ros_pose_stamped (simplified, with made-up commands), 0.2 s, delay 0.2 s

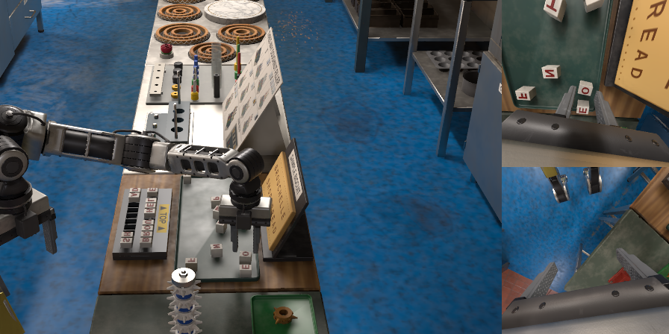R 404 -2 230, 0 0 -100, 0 100 0, 110. L 524 471 50, 1 1 -100, 84 54 1, 35. Base. Camera 1329 -547 1020, -53 68 -51, 78 62 2
right_pose: {position: {x: 0.4036, y: -0.0025, z: 0.2301}, orientation: {x: 0.000, y: 1.000, z: 0.000, w: 0.000}}
right_gripper: {position: 0.1100}
left_pose: {position: {x: 0.5238, y: 0.4709, z: 0.0498}, orientation: {x: -0.480, y: -0.877, z: -0.007, w: 0.000}}
left_gripper: {position: 0.0347}
base: {forward: 0.0000, left: 0.0000, turn_left: 0.000}

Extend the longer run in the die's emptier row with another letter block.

left_pose: {position: {x: 0.5233, y: 0.4709, z: 0.0323}, orientation: {x: -0.484, y: -0.875, z: -0.006, w: 0.001}}
base: {forward: -0.0003, left: 0.0000, turn_left: 0.000}
